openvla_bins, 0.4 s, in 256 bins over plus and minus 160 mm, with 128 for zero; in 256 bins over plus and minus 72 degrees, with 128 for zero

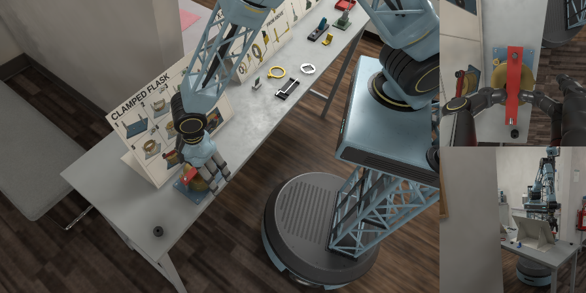R -68 67 969, 3 54 84, 78 51 -35, 17, tips 0 -22 156, 30 95 177, 0 19 159, -30 95 176. Base. Camera 924, 0 -56 -83

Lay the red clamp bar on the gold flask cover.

128 131 134 128 128 128 4 128 129 127 128 128 128 128 129 129 128 128 128 128 128 128
